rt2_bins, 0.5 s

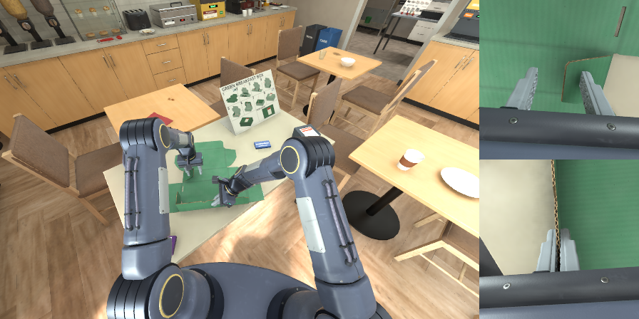R 419 180 51, -15 59 -79, 96 28 2, 3. L 572 322 45, 0 -2 -100, -28 96 -2, 50. Base. Camera 52 13 780, 65 10 -75, 15 -99 0

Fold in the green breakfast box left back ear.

0 128 128 128 128 128 128 255 130 128 123 127 142 128 140 128 128 128
